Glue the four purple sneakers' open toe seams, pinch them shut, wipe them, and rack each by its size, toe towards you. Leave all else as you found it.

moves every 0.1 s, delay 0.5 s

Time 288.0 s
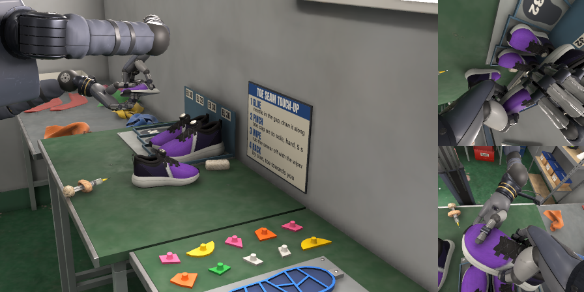C520 R432599669528591469407533514062t515505625i521583626m504581625r487582622l472581609e454547607 L430595651592464486466407514017t515470623i521435624m504439624r488445620l472412609e303612644

Rt502524498i500489499m500493499r500496499l500498500
Rt502526498i500489499
Rt502527497i499488499m501493499l500497500
Rt502529497i499488499r500496500
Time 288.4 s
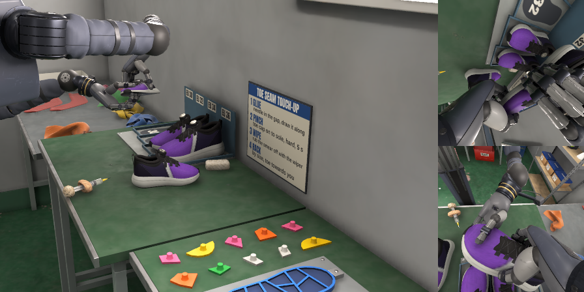C520 R432599669528591469407533514060t515505624i521582625m504580625r488581622l472580609e454547607 L430595651592464486466407514018t515470623i521435624m504439624r488445620l472412609e303612644

Rt502530496i499488499m501493499l500497500
Rt503531495i499487498m500493498r500496500
Rt503532495m500493498r500496499l501497500
Rt503533494i499486497m500492498r500495499l501496500
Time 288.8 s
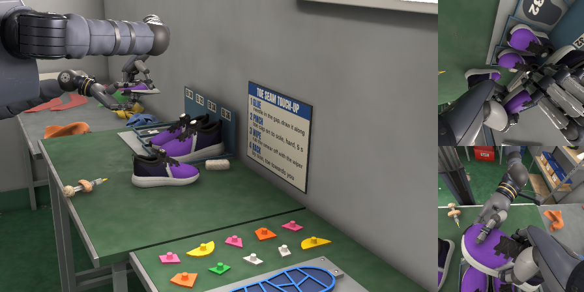C520 R432599669528591469407533514058t515506624i522580625m504578625r488579621l472579609e454547607 L430595651592464486466407514018t515470624i521435624m504439624r488445620l472412609e303612644

Rt504534494i499486498m500492499 Lm501508497r500498501
Ri499486498r500495500l500496501
Rt504534493l500496501
Rr501496500
